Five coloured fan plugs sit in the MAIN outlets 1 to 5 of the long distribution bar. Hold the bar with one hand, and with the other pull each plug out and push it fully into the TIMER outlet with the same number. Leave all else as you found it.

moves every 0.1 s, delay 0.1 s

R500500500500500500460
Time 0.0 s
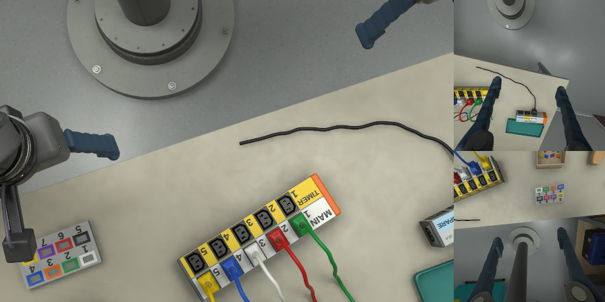C583 R447663263500600500408500460124e366604286 L559662314500600500592500539124e581612393

R508501501499500500460 L498502495500498501500
R519504501498499499460 L496505488501494503500
R534507502497499498460 L492509477501489506500
R547510502496498498460 L489513469501484509500
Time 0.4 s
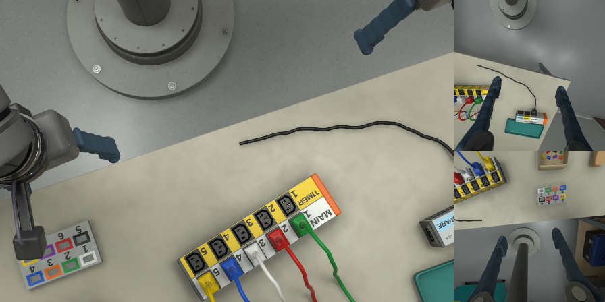C583 R452664263501600498408500460083e370604285 L558663311497600501589502545124e580613390

R555511503495498497460 L486515463501481511500
R557512503495498497461 L486517462501480511500
R555512502494498497500 L486517462501480511500
R553512501494497497500 L486517464501480511500
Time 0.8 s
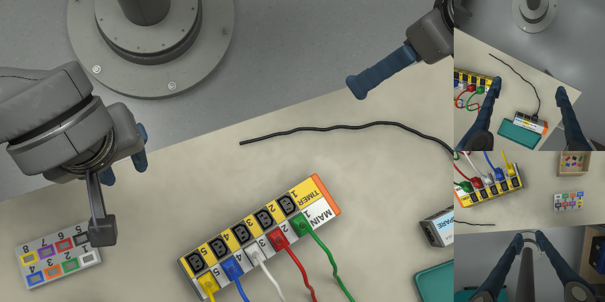C583 R470668264504600493409500458028e386607284 L554668298484599501576512564124e575616380

R551513500494497497500 L487516465501479511500
R549513499494497496500e539516505 L487516466500479511500
R547513498494498496500 L487516467500479511500
R545513498494498496500 L487516469500479511500
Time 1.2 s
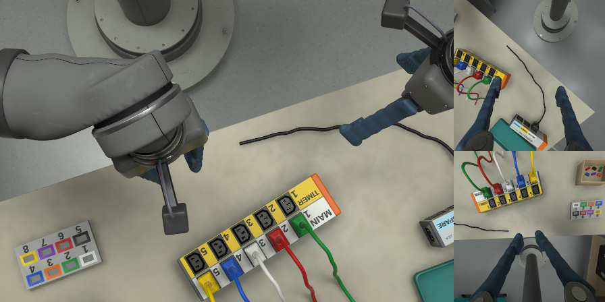C583 R487672264507599487411501455028e400611286 L549674287471596497557520580124e569619372

R542514497494498496500 L488516470501479511500
R539514497493498496500 L489515472501479511500
R536514496493497497500 L489515473501479511500
R534514495493497497500 L489515475501479511500
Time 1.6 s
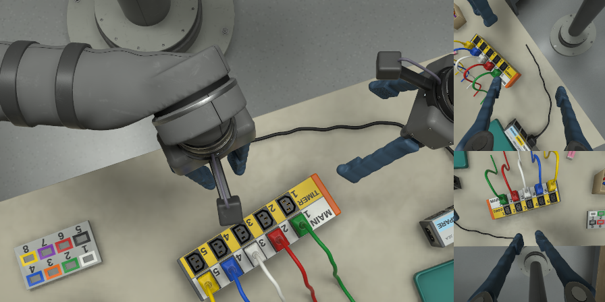C583 R501677264511598481412501453028e411615289 L545679277460591490532524591124e564622366

R532513494494497497500 L490516476501479511500
R529514493494498496500 L490515477500480511500
R527514492494498496500 L490515479500480511500
R525514492494498496500 L490515480501479511500
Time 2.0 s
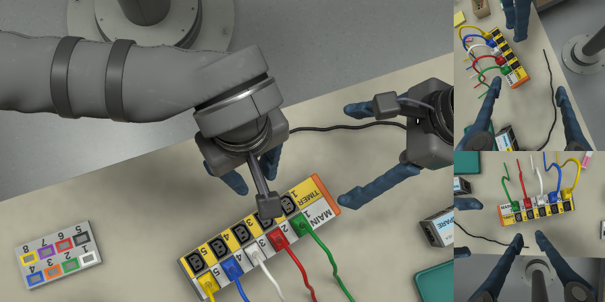C583 R511682262515596475413501450028e419619292 L542684269452586481507525597124e561626364

R523514491494497497500 L491514482501479511500
R520515490494497497500 L492514483501479511500
R517515490494498497500 L492514485501479511500
R514514489494498497500 L493515486501479511500
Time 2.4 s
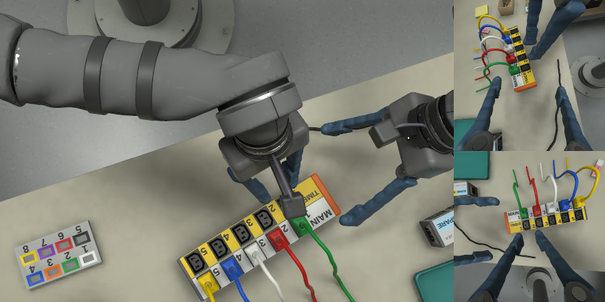C583 R519687259519593470415500448028e425622296 L539689263447579470480523595124e559631365

R512512491495498497500 L493514487501480511500
R508510492496498497500 L493513489501481511500
R505507494497499498500 L494511491501483510500
R503504496 L495510494500486508500
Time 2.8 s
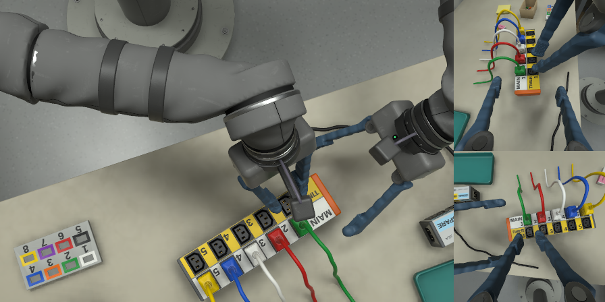C583 R522690256522591466416500446028e426624297 L536694259445573459456517588124e559637368

R502502498498499499500 L498507496500490506500
R501501499 L498505498500493504500
R500501499
R500501499500500500500
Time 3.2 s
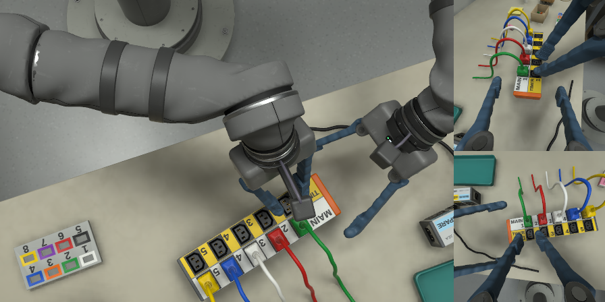C583 R522691255523591464416500445028e426625297 L536696258446570454447514583124e560639370

hold
R500500500
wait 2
L494512495
L489523490500500500479
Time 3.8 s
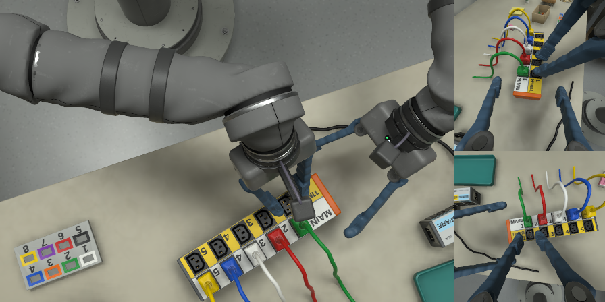C583 R522691255523591465416500445028e426625297 L536696258446570453446514583124e559640370

R500500500 L483530486
L482527485500499500467
L484522487
L488516490
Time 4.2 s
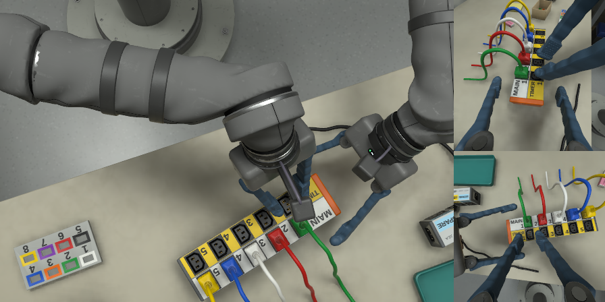C583 R522691255523591465416500445028e426625297 L530705253445570453446513583117e551643364

L493510494
hold
hold
L500500500500500500460
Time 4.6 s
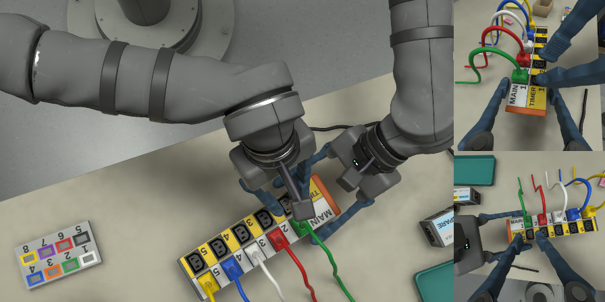C583 R522691255523591465416500445028e426625297 L528708251446570453446514583091e549643362

L500500500500500500460
L500500500500500500460
L500500500500500500460
L500500500500500500490
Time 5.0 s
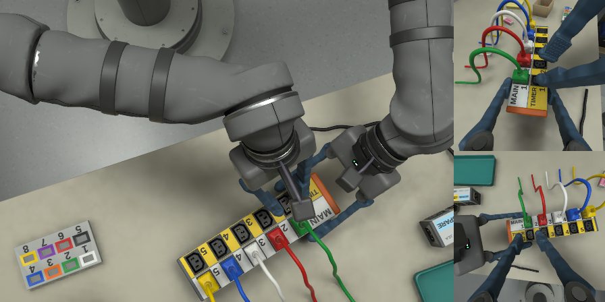C583 R522691255523591465416500445028e426625297 L528708251446570453446514583078e549643362

L500500500500500500490
L500500500500500500490
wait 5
R503514495 L500503500
R507526489 L500506500
R512529483 L500509501
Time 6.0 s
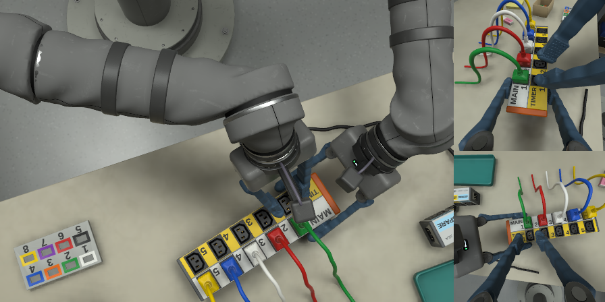C583 R523695254523591465416500445028e428626299 L528708251446570453446514583078e548643362

R514521480 L500512501
R513512480 L500513501
R510507484
R507503488
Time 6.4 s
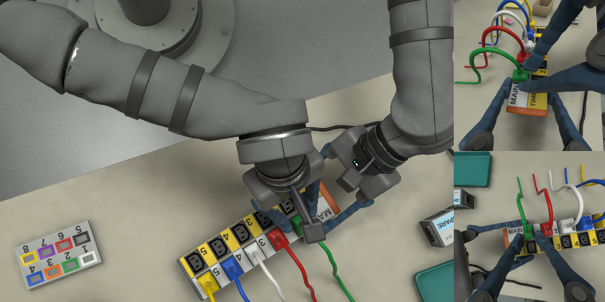C583 R527700248523591465416500445028e438627306 L528708251445570454446513583078e548643361

hold
hold
R501501498
hold
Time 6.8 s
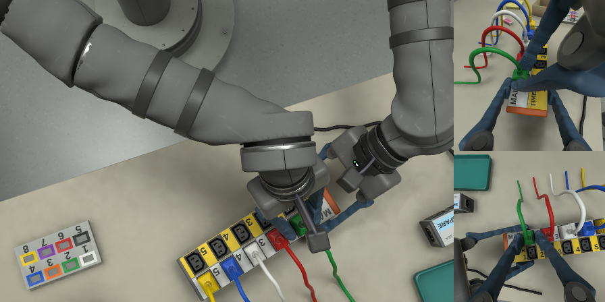C583 R528700246523591465416500445028e441626308 L528708251445570454446513583078e548643361

R501501499500499500472
hold
hold
hold
hold
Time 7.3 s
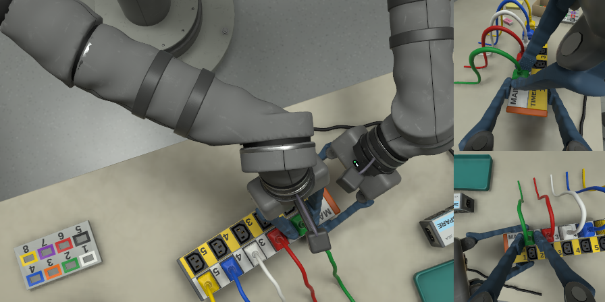C583 R528700246523591465417500445021e441626308 L528708251445570454446513583077e548643361

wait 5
R501501499
hold
hold
hold
R501496499 L500513502
R500490499
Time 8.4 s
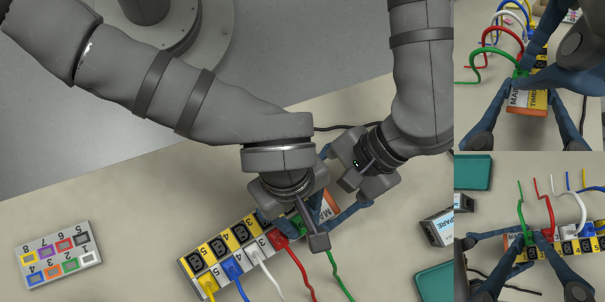C583 R528700246523591465417500445021e441626308 L528708251445570454446513583077e548643361

R501484499 L500513503
R501478500
R500475500
R499479502
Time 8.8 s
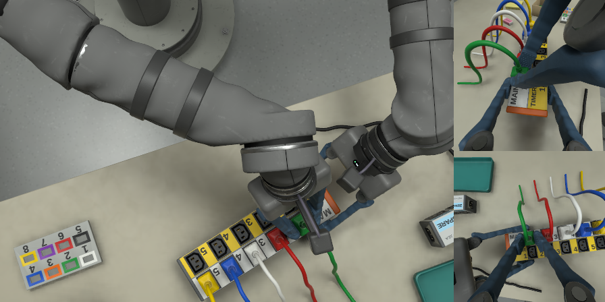C583 R529695246523590464417500445021e439624305 L528708251444569454446512583077e547643361

R494490507 L500512502
R491497513e479501486
R488502516
R489505517
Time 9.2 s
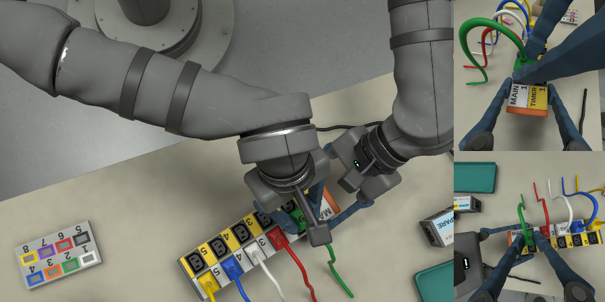C583 R526692250523590464417500445021e433624301 L528708251445569454446512583077e547643361

R491507514
R494508510
R497507505
R499505502
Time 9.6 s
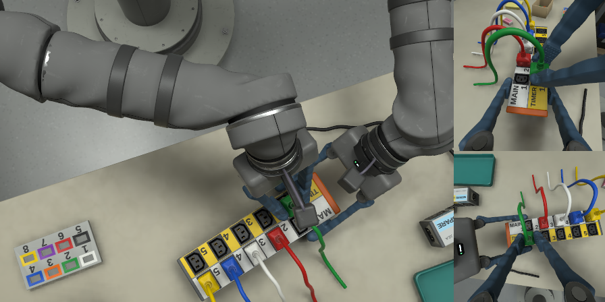C583 R523694254523591465417500445021e428626299 L528708251445569454446512583077e547643361

hold
hold
hold
R500502500
R500503500
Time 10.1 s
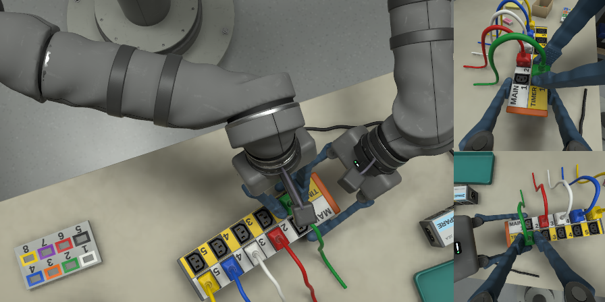C583 R523695254523591465417500445021e428627299 L528708251445569454446512583077e547643361

R500506500
R500508500
R500511500
R500512500
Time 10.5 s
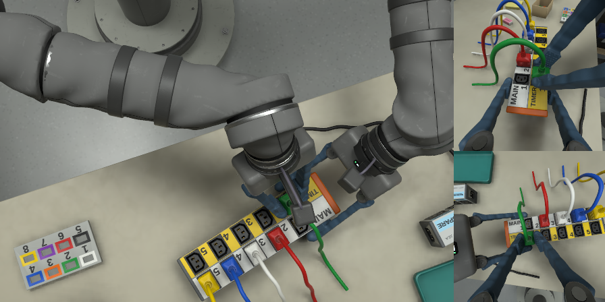C583 R523697254523591465417500445021e428628300 L528708251445569454446512583077e547643361

R500514500
R500515501
R500518501
R499520501
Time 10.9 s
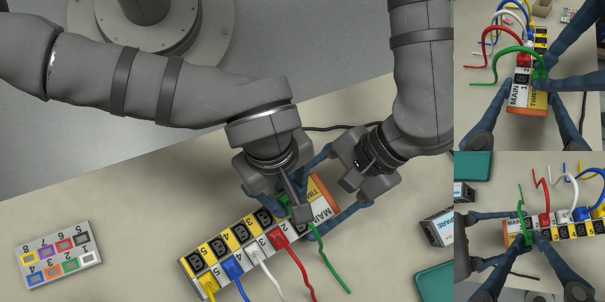C583 R523699254524590464417500445021e429629300 L528708251444569454446512583077e547643360

R499519501
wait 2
R499508500 L500516502
R500502500501500501510 L500519503
R500501499501500501507 L500520503
hold
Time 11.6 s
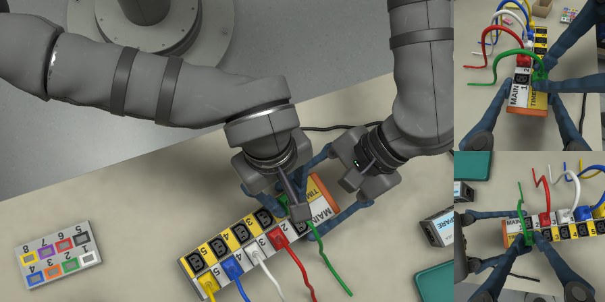C583 R523700254524590464417500445021e429630300 L528708251444569454446512583077e547643360

R500500500
hold
hold
R500500499
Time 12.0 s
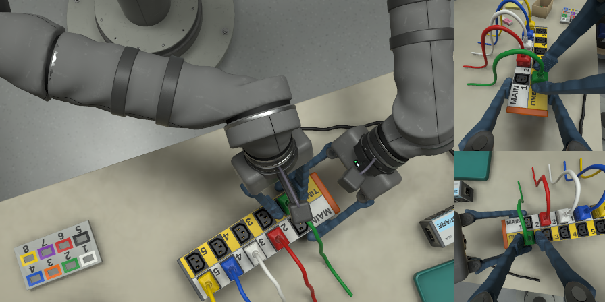C583 R523700254523590464417500445028e429630300 L528708251444569454446512583077e547643360

R498494503
R495488507
R490485513e481492487
R483486514
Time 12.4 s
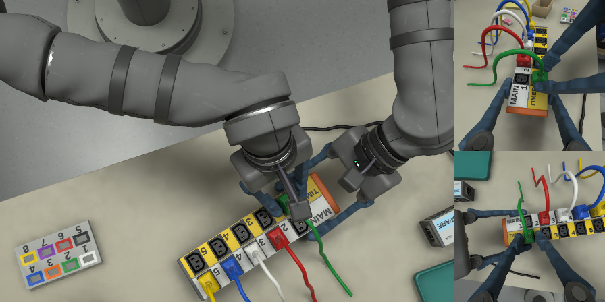C583 R522698256523590464417500445028e425628298 L528708251444569454446512583077e547643360

R475491505
R470496492
R477501480
R490506475
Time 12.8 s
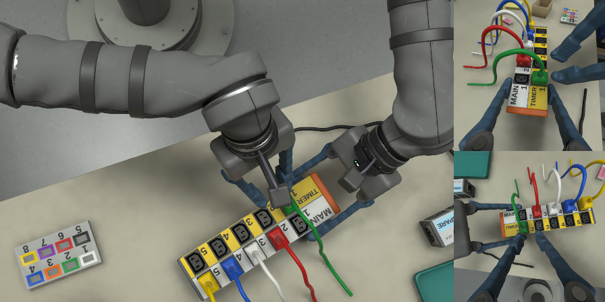C583 R514694257523590464417500445028e416627294 L528708251444569454446512584077e547643360

R504511474
R512514473
R515514473
R516512474
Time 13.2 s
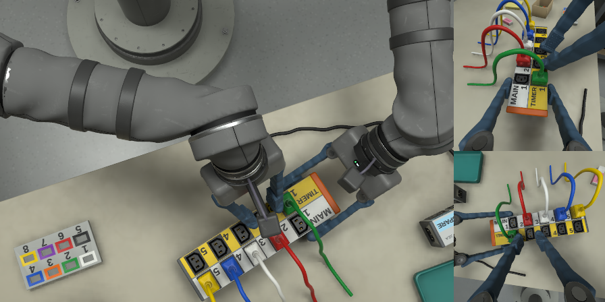C583 R515697248523591465417500445028e422628296 L528708251444569454446512583077e547643360

R514509478
R511506483
R508504489
R505502493
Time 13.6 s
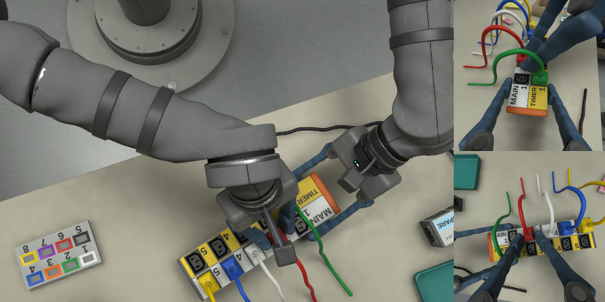C583 R519700242523591465417500445028e431628301 L528708251444569454446512583077e547643360

R503501496
hold
hold
R501501499500500500472
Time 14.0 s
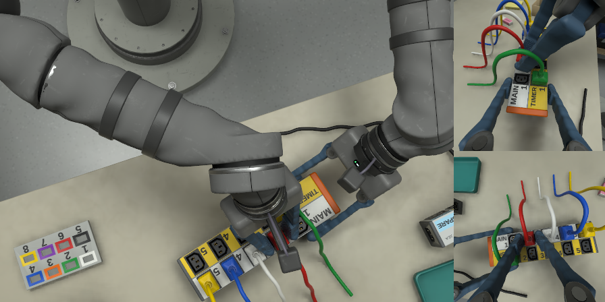C583 R520700240523591465417500445028e432627302 L528708251444569454446512584077e547643360

hold
hold
R500501499
hold
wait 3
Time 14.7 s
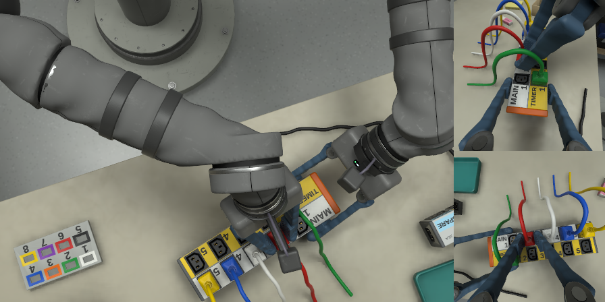C583 R520700240523591464417500445021e432627302 L528708251444569454446512584077e547643360

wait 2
R501496499
R500490499
R501484499
R501478500 L500520503499499498500
R500475500
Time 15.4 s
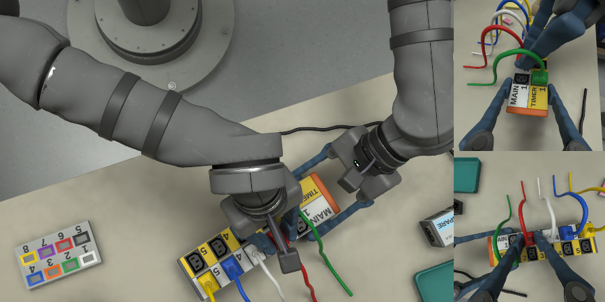C583 R520699241523591465417500445021e431627301 L528709252444570454447512584077e547643361

R499477501 L500518503499499499460
R495488507 L499516504499500498490
R491497513e480499489 L499516504499500498490
R489502518 L499516504499500498490
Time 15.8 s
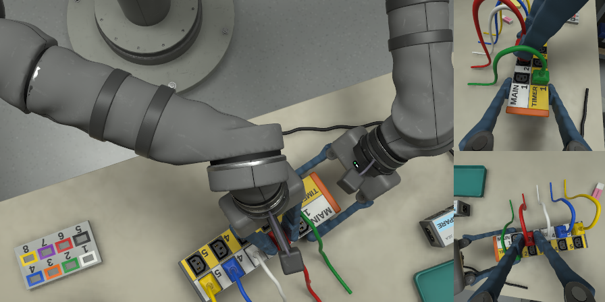C583 R519692242523590464417500445021e427625298 L528709251445569454446512583077e547643360

R488505517
R491507514
R494508509
R497507505
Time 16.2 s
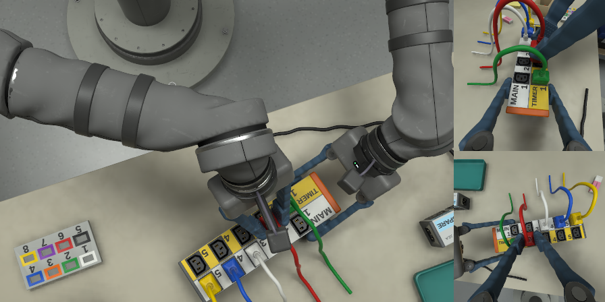C583 R515693247523590464417500445021e421626295 L528709251444569454446512583077e546643360

R499505502
hold
hold
hold
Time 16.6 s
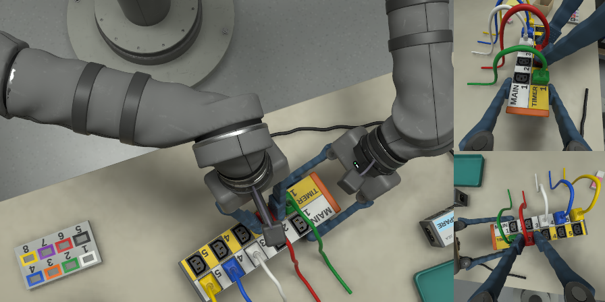C583 R515695248523591465417500445021e420627295 L528709251444569454446512583077e546643360

R500502499500499500500
R500504499500498500500
R499506499
R500508499
R500510499
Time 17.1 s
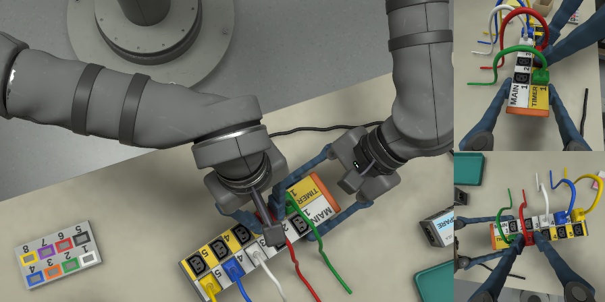C583 R515696248524591465418500443021e420628295 L528709251444569454446512583077e546643360

R500512500
R500513500
R499515500
R499518501
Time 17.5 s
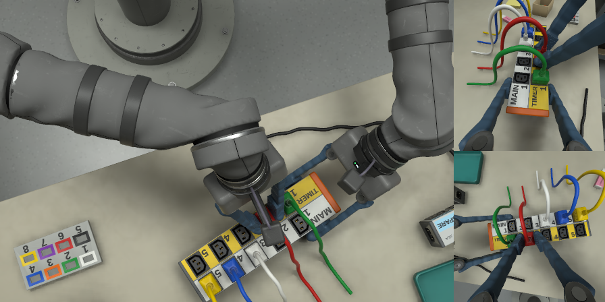C583 R515699248524590465418500443021e420629296 L528709251444569454446511583077e546643360

R499520501
R498520501
hold
hold
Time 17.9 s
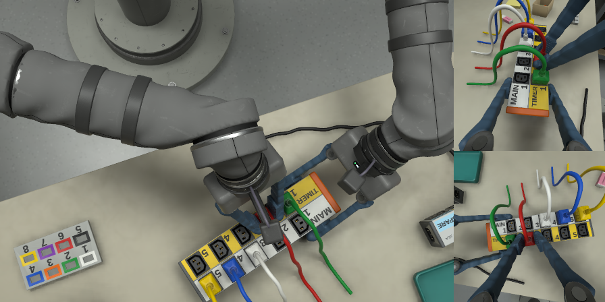C583 R515700248525590464418500443021e420630296 L528709251444569454446511583077e546643360

R499509501 L500508502
R499502500502500501510 L500502500498500497515
R499501500502500501507 L500500500
hold
hold
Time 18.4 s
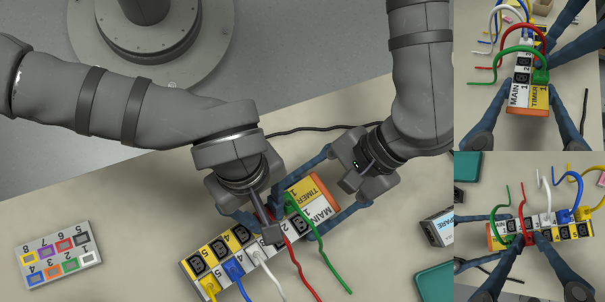C583 R515700248524590465418500443021e420630296 L528709252445570454446512583079e547644361

R501499500
R501499500500500500500
R500498501 L500500499
R497493504 L495498497500498500500
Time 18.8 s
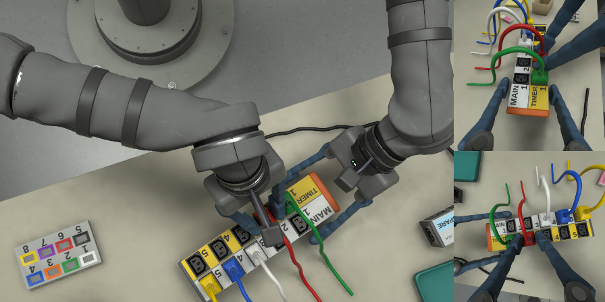C583 R515700248524591465418500443028e420630296 L528709251446570453446514583092e548644362

R494487509 L488495493500497500500
R488484513 L480495488500497500500
R483486515 L474497483
R474490505e470494488 L470499480
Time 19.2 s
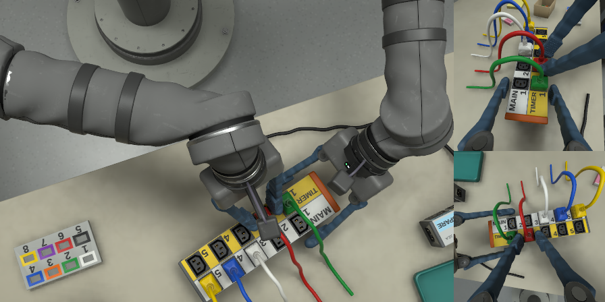C583 R512696251524591465418500443028e415629293 L524708249447570452444514582092e546644360

R469494492 L470500480
R475498484 L475500483
R485501484 L481500487
R495502490 L490500493
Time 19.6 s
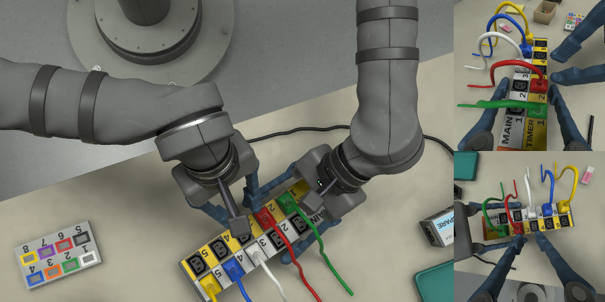C583 R503694249524591465418500443028e407627291 L514708242447570452444514582092e539643354

hold
hold
L499500500500500500460
L499500500500500500460
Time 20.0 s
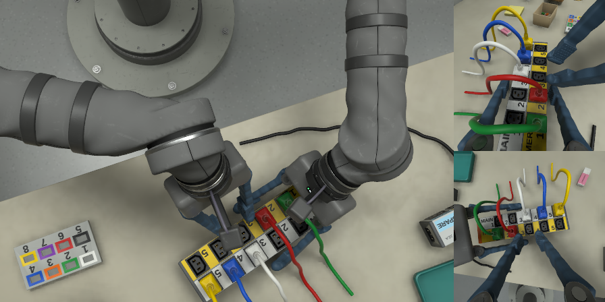C583 R503695247524591465418500443028e407627291 L512708241447570452444514581092e538642353

L500500500500500500460
hold
hold
hold
hold
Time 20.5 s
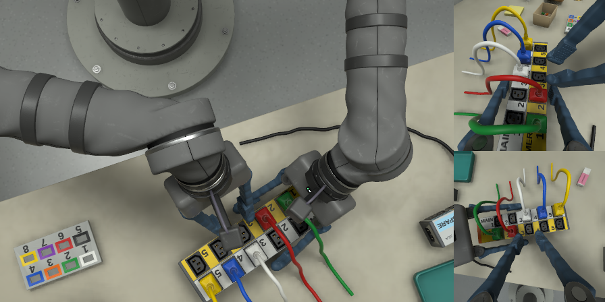C583 R503695247524591465418500443028e407627291 L512708241447570452444514581083e538643353

L500500500500500500460
L500500500500500500490
L500500500500500500490
L500500500500500500490
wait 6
R500499500
hold
hold
R507507488500499500500 L500503500
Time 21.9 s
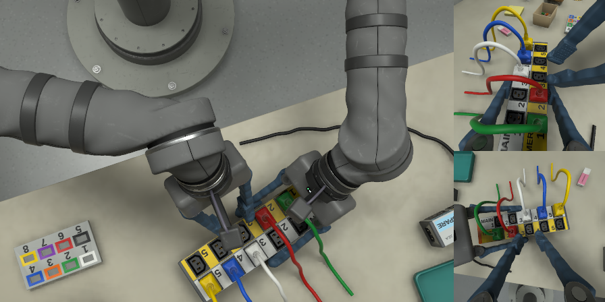C583 R503694247524591465418500443028e407627291 L512708241447570452444514581078e538642353

R515513477 L500506500
R520516472 L500510501
R519514473 L500512501
R515510478 L500513501
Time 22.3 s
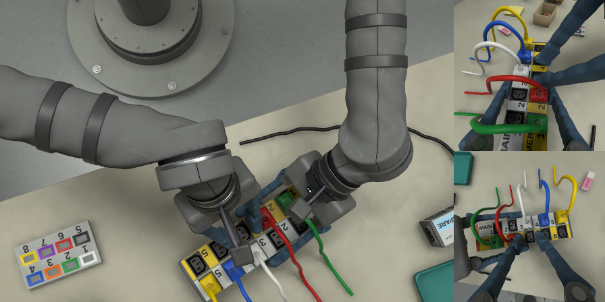C583 R507698240524591466418500442028e417629294 L512708241447570452444514582078e537642353

R511506483
R508503488
hold
R502501496
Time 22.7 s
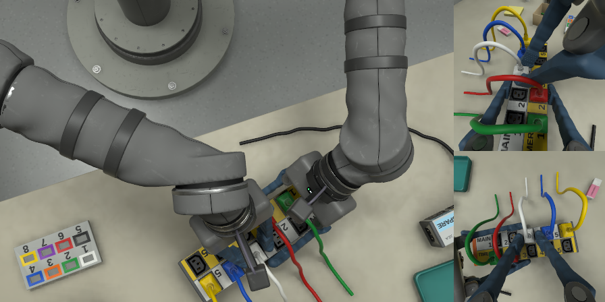C583 R511700235524591466418500442028e423628297 L512708241447570452444513582077e536642352

hold
hold
R501501499500500500472
hold
hold
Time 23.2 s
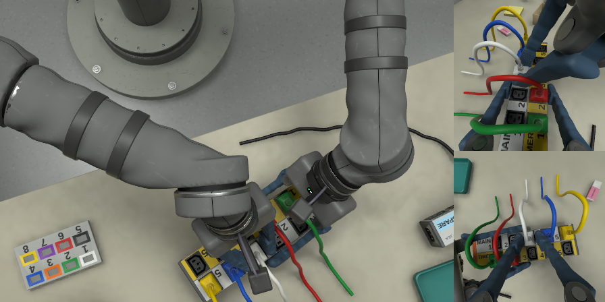C583 R511700235524591466418500442028e424628297 L512708241447570452444513582077e536642352

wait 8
R501501499
hold
hold
hold
